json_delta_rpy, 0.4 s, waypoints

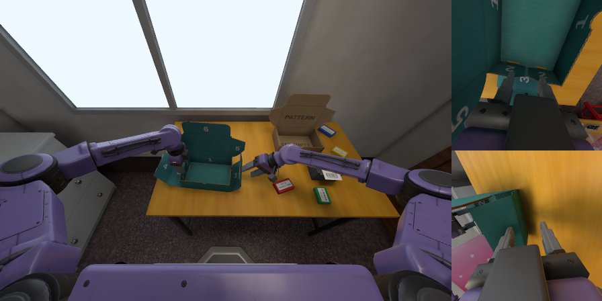R 485 -109 835, 6 68 -73, -6 -73 -68, 55. L 513 206 841, 2 0 -100, -100 9 -2, 50. Base. Head 0 52. Camera 121 -2 1457, 62 0 -79, 0 -100 0

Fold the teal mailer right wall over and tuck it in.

{"right": {"position": {"x": 7.6, "y": 61.4, "z": 1.3}, "rotation": {"roll": -4.8, "pitch": 0.7, "yaw": -0.2}}, "left": {"position": {"x": 1.0, "y": 2.1, "z": -13.0}, "rotation": {"roll": 0.1, "pitch": 0.8, "yaw": 0.2}, "grip": 0.55}, "base": {"forward": -0.1, "left": 0.0, "turn_left": 0.0}}
